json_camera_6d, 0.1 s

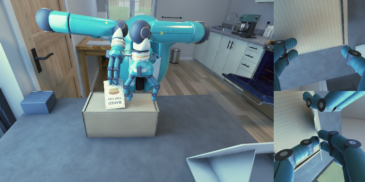R -92 -39 589, -8 98 -20, -6 -21 -98, 0, tips 0 -8 145, 12 5 147, -12 7 147. L 19 21 570, 4 89 45, 98 6 -20, 77, tips 0 47 146, 12 -46 146, -12 -47 147. Base. Camera 498, 4 -86 -50
{"right": {"position": [-0.092, -0.039, 0.589], "rotation": [0.995, 0.067, -0.074, -0.058, -0.207, -0.977], "gripper": 0.000, "thumb": [0.000, -0.008, 0.145], "index": [0.012, 0.005, 0.147], "middle": [-0.012, 0.007, 0.147]}, "left": {"position": [0.019, 0.021, 0.570], "rotation": [0.204, -0.451, 0.869, 0.978, 0.062, -0.197], "gripper": 0.077, "thumb": [0.000, 0.047, 0.146], "index": [0.012, -0.046, 0.146], "middle": [-0.012, -0.047, 0.147]}, "base": [0.000, 0.000, 0.000]}

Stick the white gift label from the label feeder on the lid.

{"right": {"position": [-0.081, -0.052, 0.600], "rotation": [0.985, 0.156, -0.073, -0.029, -0.270, -0.963], "gripper": 0.000, "thumb": [0.000, -0.004, 0.144], "index": [0.012, 0.002, 0.145], "middle": [-0.012, 0.004, 0.145]}, "left": {"position": [0.019, 0.021, 0.570], "rotation": [0.204, -0.451, 0.869, 0.978, 0.063, -0.197], "gripper": 0.076, "thumb": [0.000, 0.047, 0.146], "index": [0.012, -0.046, 0.146], "middle": [-0.012, -0.046, 0.147]}, "base": [0.000, 0.000, 0.000]}
